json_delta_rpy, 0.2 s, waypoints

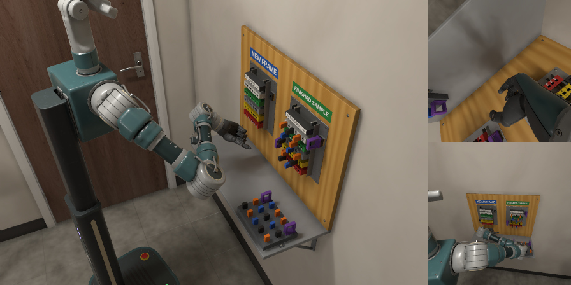R 495 -269 1043, 34 -89 -32, 61 46 -64, 28, tips 15 17 124, 15 77 125, 6 43 75, -10 40 66, -22 39 60. Base. Camera -281 -1131 1974, 46 64 -62, 80 -60 -3

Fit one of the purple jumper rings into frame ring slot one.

{"arm": {"position": {"x": -12.1, "y": -22.7, "z": -7.2}, "rotation": {"roll": 7.0, "pitch": -2.4, "yaw": -5.7}, "grip": 0.30, "thumb": {"thumb_x": 0.1, "thumb_y": -0.3, "thumb_z": 0.0}, "index": {"index_x": 0.0, "index_y": 0.1, "index_z": 0.0}, "middle": {"middle_x": 0.0, "middle_y": 0.0, "middle_z": 0.1}, "ring": {"ring_x": 0.0, "ring_y": 0.0, "ring_z": 0.7}, "little": {"little_x": 0.2, "little_y": 0.1, "little_z": 0.0}}}
